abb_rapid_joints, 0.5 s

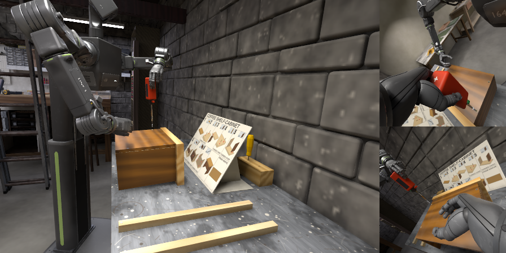R joints -52 108 -11 105 21 62 111, 283 -279 248, -47 85 -22, 88 45 -13, 30, tips 12 18 104, 18 61 105, 3 61 106, -10 62 102, -23 63 92. L joints 96 39 -86 127 101 -55 -4, 349 -11 395, -2 -2 -100, 3 100 -2, 30, tips 36 -19 102, 15 -66 105, 4 -57 103, -9 -36 47, -18 -35 42. Torso joints 842. Base. Camera 605 -1073 406, -6 98 -19, 100 7 5
T_ROB_R: MoveAbsJ [-52.0,108.2,-11.5,105.2,21.1,61.9,110.7], vmax, fine, tool0;
T_ROB_R: g_MoveTo 29.7;
T_ROB_R: Set_thumb [12.4,18.3,104.5];
T_ROB_R: Set_index [17.8,60.5,105.3];
T_ROB_R: Set_middle [3.2,60.6,105.6];
T_ROB_R: Set_ring [-10.5,61.6,102.1];
T_ROB_R: Set_little [-23.0,63.2,91.7];
T_ROB_L: MoveAbsJ [95.7,38.6,-86.3,126.5,101.3,-55.3,-3.8], vmax, fine, tool0;
T_ROB_L: g_MoveTo 29.6;
T_ROB_L: Set_thumb [35.9,-19.2,101.9];
T_ROB_L: Set_index [15.3,-65.8,104.7];
T_ROB_L: Set_middle [3.6,-56.9,103.3];
T_ROB_L: Set_ring [-8.9,-36.0,46.9];
T_ROB_L: Set_little [-18.2,-34.7,42.5];
Set_torso [842.3];
Set_base [0.0,0.0,0.0];

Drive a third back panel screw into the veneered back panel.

T_ROB_R: Set_thumb [12.5,18.2,104.5];
T_ROB_R: Set_index [17.4,61.2,105.6];
T_ROB_R: Set_middle [3.4,61.3,105.7];
T_ROB_R: Set_ring [-10.5,61.5,102.2];
T_ROB_L: MoveAbsJ [94.4,38.9,-86.8,126.7,100.1,-54.2,-4.2], vmax, fine, tool0;
T_ROB_L: g_MoveTo 14.7;
T_ROB_L: Set_thumb [29.1,-47.2,92.1];
T_ROB_L: Set_index [16.1,-51.2,102.8];
T_ROB_L: Set_middle [4.0,-47.4,98.9];
T_ROB_L: Set_ring [-9.0,-36.2,46.7];
T_ROB_L: Set_little [-17.8,-34.7,42.6];
